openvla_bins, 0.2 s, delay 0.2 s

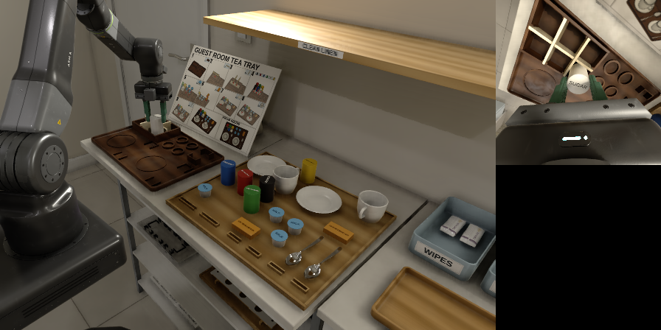R -311 -159 1220, -4 86 50, 99 9 -7, 41. Base. Camera 1459, 4 -85 -52

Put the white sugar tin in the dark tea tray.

128 131 130 128 128 128 75 128 128 128
